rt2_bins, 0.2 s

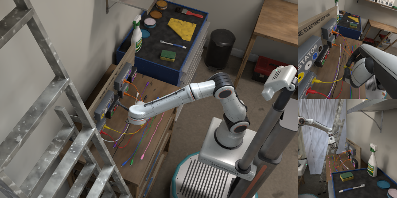R 602 186 176, 35 4 -93, -16 -98 -10, 0, tips 25 54 154, 26 80 156, 9 64 89, -14 61 79, -31 60 72. Base. Camera 177 1174 1737, 20 -58 -79, -92 -38 5

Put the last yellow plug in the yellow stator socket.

0 149 161 136 134 128 148 255 128 128 128 128 128 128 128 128 128 128 128 128 128 128 128 128 128 128
